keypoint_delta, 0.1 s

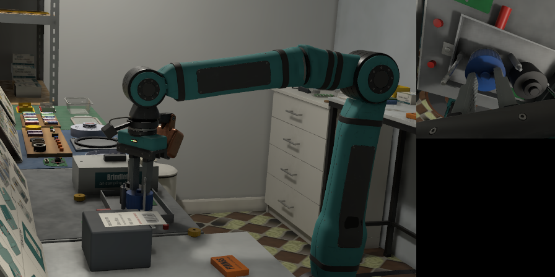R -128 397 1365, 0 100 0, -78 0 63, 25. Base. Camera 465, 1 20 98, 100 -6 0

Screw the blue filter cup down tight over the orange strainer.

R500499499509500525490501475 B500500500
